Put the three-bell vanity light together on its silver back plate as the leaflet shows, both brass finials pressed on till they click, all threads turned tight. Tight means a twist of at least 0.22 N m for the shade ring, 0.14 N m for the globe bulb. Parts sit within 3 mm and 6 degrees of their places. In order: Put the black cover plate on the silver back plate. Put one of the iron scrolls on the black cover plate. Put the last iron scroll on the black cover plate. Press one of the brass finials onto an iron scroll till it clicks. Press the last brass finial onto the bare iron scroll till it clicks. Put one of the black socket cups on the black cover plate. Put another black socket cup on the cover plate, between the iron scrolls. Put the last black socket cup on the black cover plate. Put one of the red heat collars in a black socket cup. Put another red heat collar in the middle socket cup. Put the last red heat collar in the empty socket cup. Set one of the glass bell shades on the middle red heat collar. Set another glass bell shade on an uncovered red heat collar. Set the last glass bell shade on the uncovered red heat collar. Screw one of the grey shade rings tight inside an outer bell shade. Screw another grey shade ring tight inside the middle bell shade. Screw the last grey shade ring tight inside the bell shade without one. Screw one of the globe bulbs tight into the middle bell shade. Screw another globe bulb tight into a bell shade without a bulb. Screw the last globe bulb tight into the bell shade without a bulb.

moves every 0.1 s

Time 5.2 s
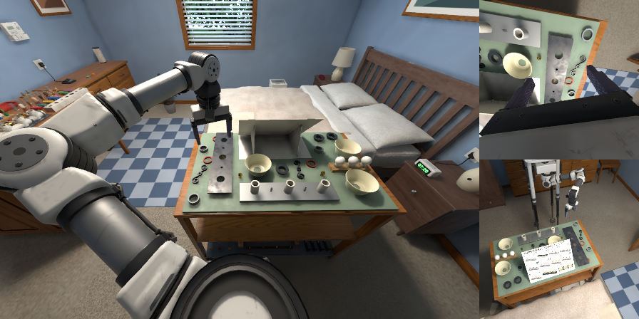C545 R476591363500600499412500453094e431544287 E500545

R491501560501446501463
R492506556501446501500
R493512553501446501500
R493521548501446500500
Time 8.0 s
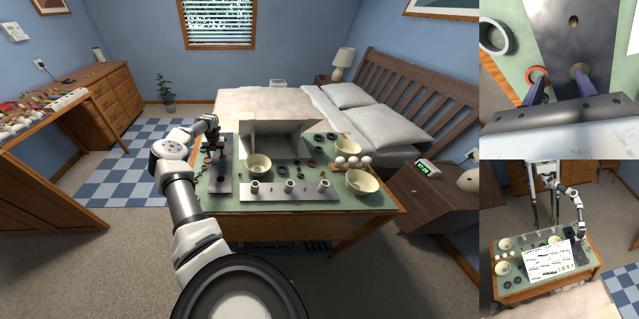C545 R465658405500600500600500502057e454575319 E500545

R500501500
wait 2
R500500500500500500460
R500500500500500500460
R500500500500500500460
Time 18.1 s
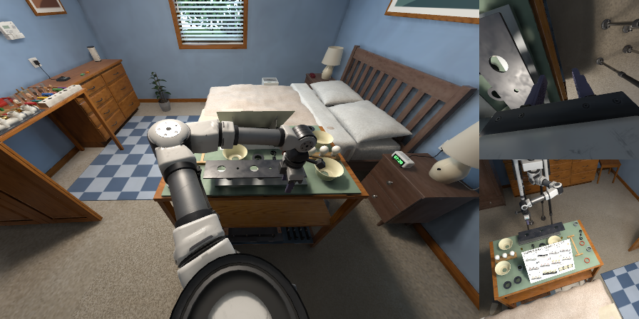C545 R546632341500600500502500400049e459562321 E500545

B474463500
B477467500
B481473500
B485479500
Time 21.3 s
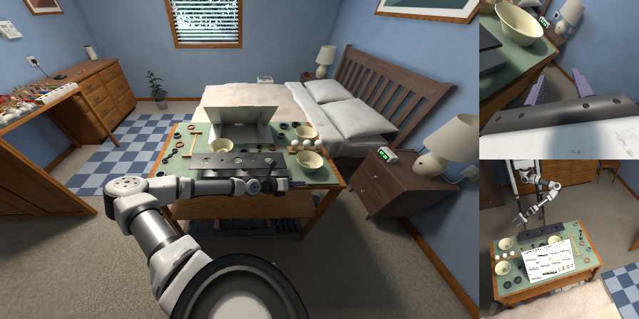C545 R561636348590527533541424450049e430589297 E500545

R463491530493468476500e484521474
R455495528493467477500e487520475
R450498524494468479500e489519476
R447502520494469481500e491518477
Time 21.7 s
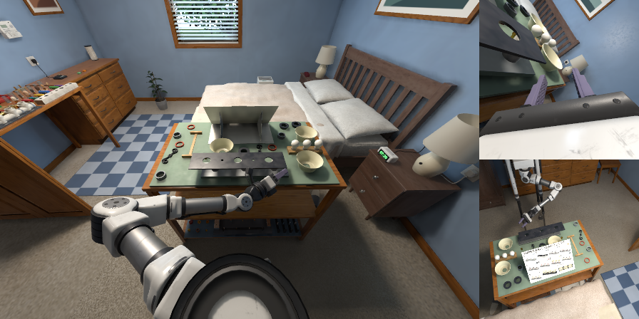C545 R544634359572505569530408475049e424597287 E500545

R445504516495470483500e492518477
R445506510495471485500e494517478
R446509505496473487500e495515480
R450510500496475488500e496514482
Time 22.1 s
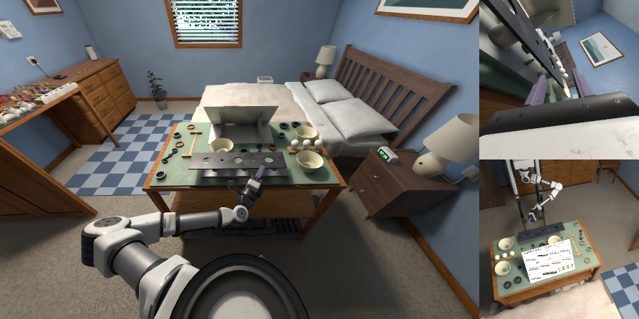C545 R521636364539498592516402491049e421603278 E500545

R454510497497477490500e497513484
R459510495497480491500e499512486
R465510494498483493500e499510488
R471508493498486495500e500508490
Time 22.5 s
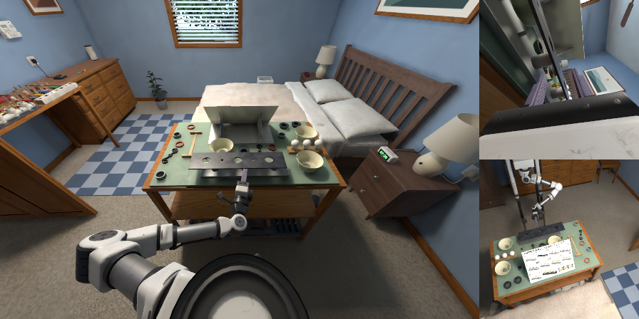C545 R504640362511498599504400498049e420607271 E500545

R478507493498488496500e500507493
R484504495499491497500e500505495
R491503497
R496501499500498500500
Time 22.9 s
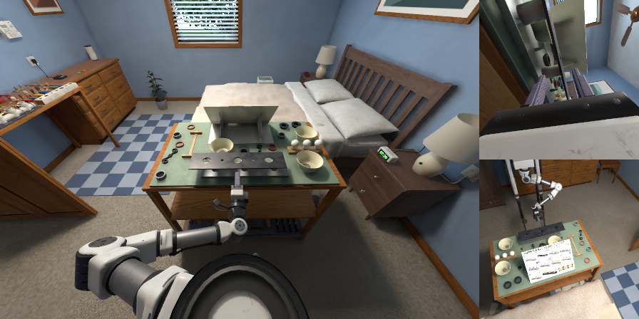C545 R497642359499500600500400500049e420609269 E500545

hold
hold
hold
R502499508500500499476
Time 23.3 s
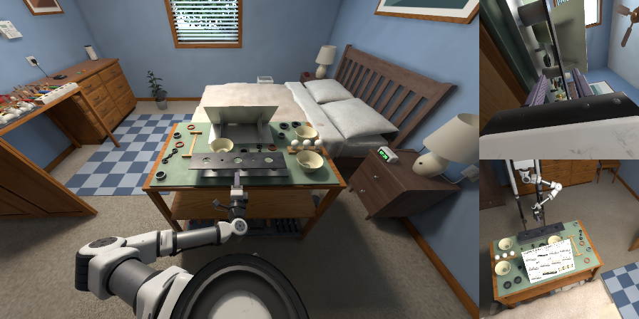C545 R497642359498500600500400500049e420610269 E500545

R503499516500499499500
R502499521
R501499522
R500499523
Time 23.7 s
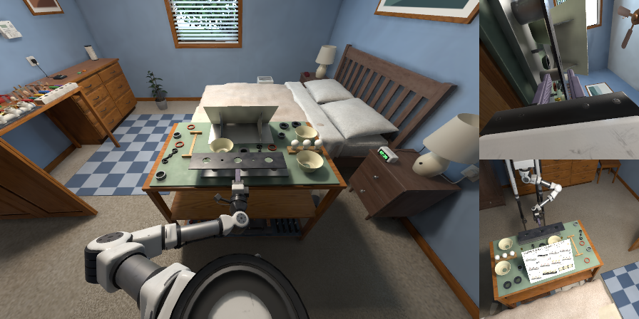C545 R497642367497500600499400500025e422611273 E500545

R500500523
R500500521
R500500517
R500500511
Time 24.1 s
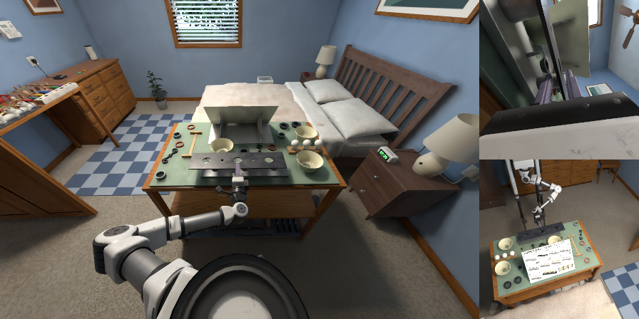C545 R497642375497500600500400500025e424611277 E500545

R499500506
hold
hold
hold
R501500500500500500474
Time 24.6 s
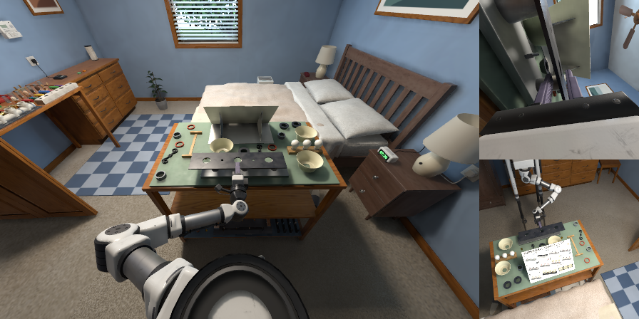C545 R497642377497500600500400500025e424611278 E500545

hold
hold
hold
hold
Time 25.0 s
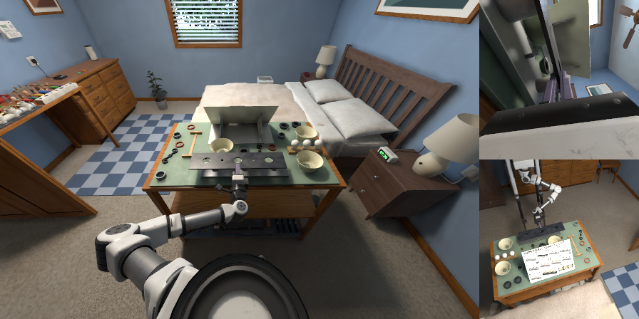C545 R497642377497500600500400500006e425611278 E500545

hold
R502499500
R507497500e503499507
R513496500
R516497500
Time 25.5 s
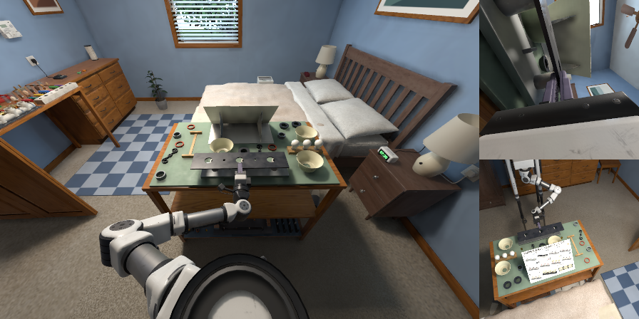C545 R500641377497501600500400501006e426611280 E500545

R516497500
R515498500
R512498500
R506497500
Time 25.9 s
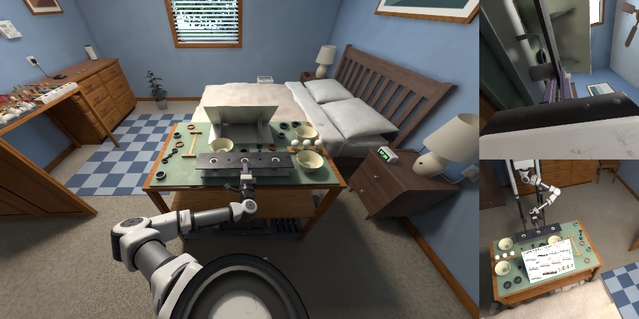C545 R506641377497501600500400501006e429614284 E500545

R501497500502501500500
hold
hold
hold
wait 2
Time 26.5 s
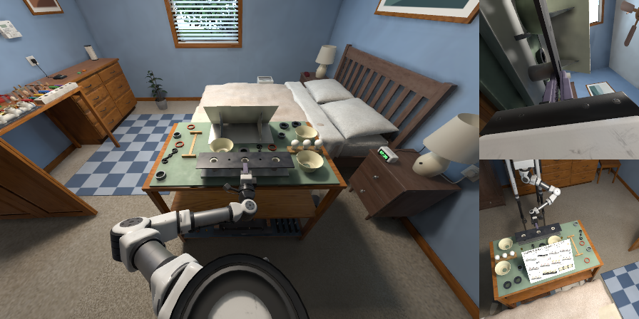C545 R506641377498501600500400501006e429614284 E500545

R500497500502499500500
hold
hold
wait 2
R500498499
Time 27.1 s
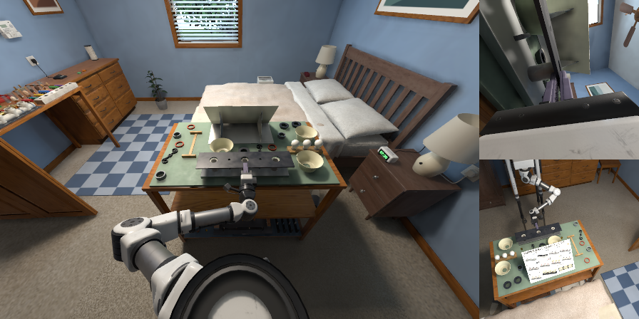C545 R506641377497500600500400500006e429615284 E500545

R500498499502501500500
hold
R500499500
R500501500
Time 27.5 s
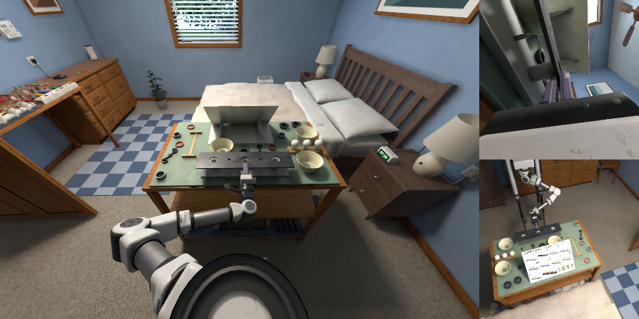C545 R506641377498500600500400500006e429614283 E500545

R501503500
R500504499
R500504499
R500503499500500499500
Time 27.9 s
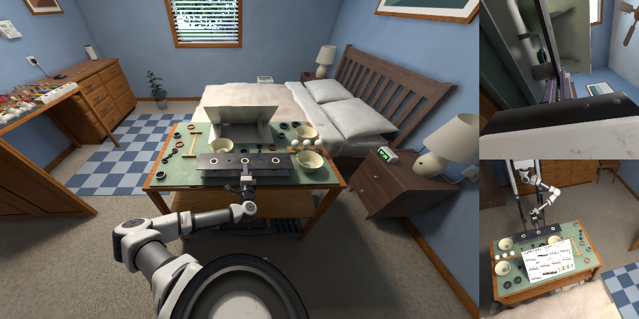C545 R506643377497500600500400500006e429615283 E500545

hold
hold
R500506500
R500515500
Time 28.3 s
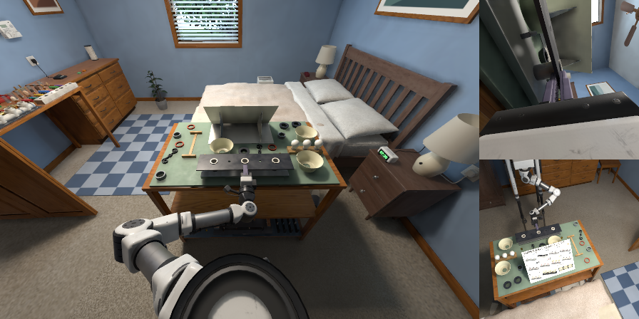C545 R506645377498500600499400500006e429616283 E500545

R500520500500500500500
R500518500497500500500e502502502
R500515499494500500500
R500512499493500500500
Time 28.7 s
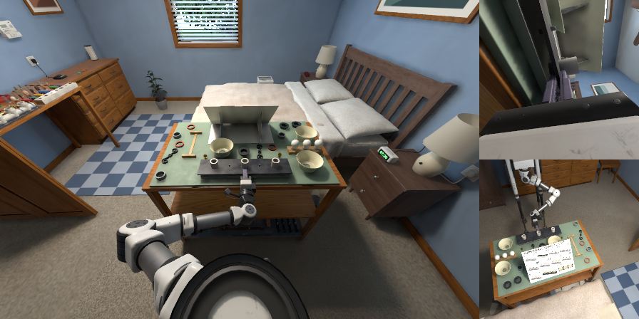C545 R506653377497507600499400507006e430617284 E500545

hold
R501501500
R500499500501501500500
hold
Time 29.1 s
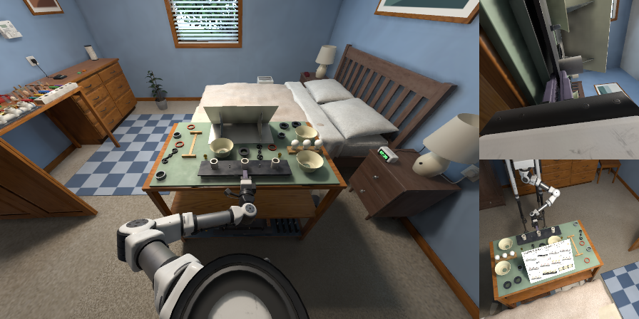C545 R506654377498510599499401510006e430617284 E500545

hold
R500498499500500500510
R500497499499500500507
R500497500500500500500
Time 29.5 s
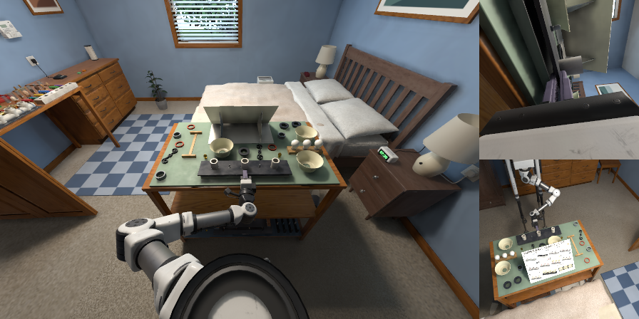C545 R506654377497512599499401512006e430617284 E500545

hold
hold
R500500499
R500500496
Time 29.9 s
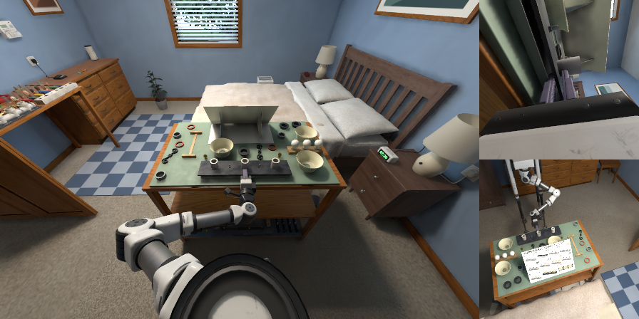C545 R506653377497511599500401511013e430616284 E500545

R500500493
R501500490
R501500489
R500500490
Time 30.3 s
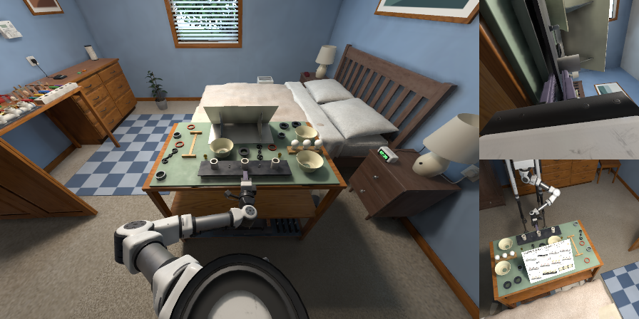C545 R506653374498510599499401510013e430617283 E500545

R500500491
hold
R500500498
R500503500
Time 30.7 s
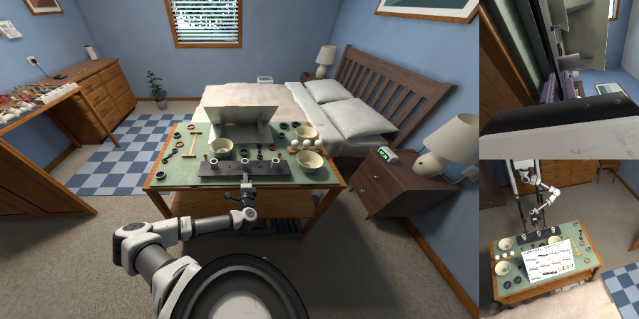C545 R506654372498511599499401511013e429617282 E500545

R500506500
R500506500
R500506500
hold
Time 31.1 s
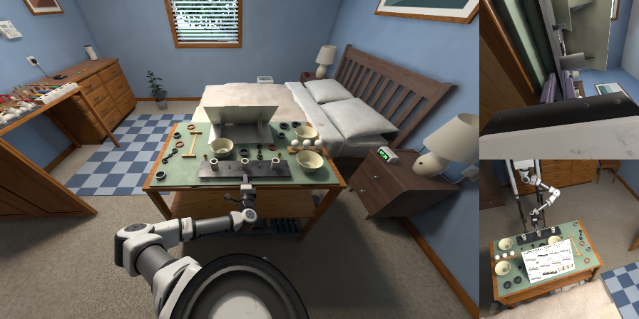C545 R506656372498510599499401510013e430618281 E500545

R500502499
R500501493
R500500486
R500497480
